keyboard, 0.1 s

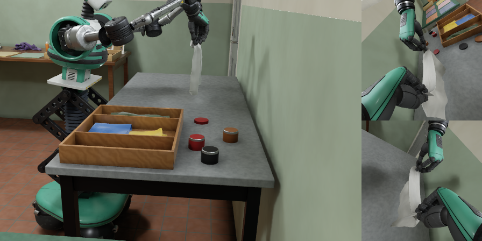R 71 183 1704, 1 100 0, 49 0 87, 0, tips 14 43 124, 22 52 126, 4 46 123, -13 47 122, -28 49 109. L 87 186 1878, 0 100 -1, -32 1 95, 0, tips 14 -37 125, 21 -50 126, 3 -51 126, -12 -47 122, -27 -49 109. Base. Camera 1325, 1 32 95, 100 -3 0

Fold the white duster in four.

-
